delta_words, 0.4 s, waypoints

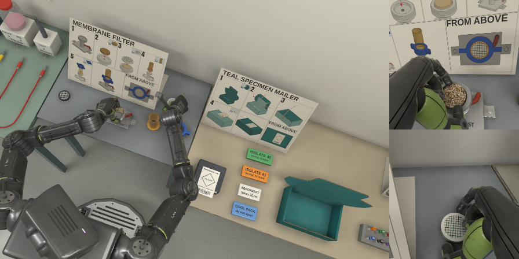R 74 1448 619, -32 89 32, 75 4 65, 37, tips 15 11 114, 15 83 114, 6 43 74, -10 40 66, -22 39 59. L -150 1382 535, 42 91 4, 11 0 -99, 22, tips 17 -21 107, 17 -71 108, 6 -44 66, -10 -42 59, -21 -41 53. Base. Camera 1453, 12 94 32, 99 -13 0

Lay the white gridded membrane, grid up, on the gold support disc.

R right 2 down 7 near 3 close 7t501505493i501495493m500500500r500500500l500500500 L up 1 away 1 tipaway 0 close 1i500500500m500500500r500500500l500500500 B500500500
